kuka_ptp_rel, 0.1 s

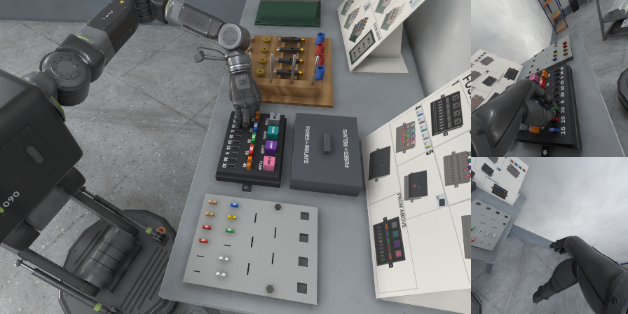R joints 143 51 -84 117 -80 98 -113, 395 -184 322, 0 0 -100, 100 0 0, 96, tips 15 -12 123, 21 106 124, 4 106 125, -13 107 122, -28 104 102. L joints 62 98 -62 104 132 -55 -61, 395 421 41, 4 -12 -99, -61 78 -12, 0, tips 15 -41 123, 23 -53 126, 6 -53 124, -10 -43 56, -22 -42 51. Torso joints 188. Base. Camera 663 -86 655, -30 51 -81, 90 43 -6

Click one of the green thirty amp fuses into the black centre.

L: PTP_REL {A1 -0.16, A2 0.00, A3 -0.31, A4 -0.04, A5 0.15, A6 0.31, A7 -0.41}
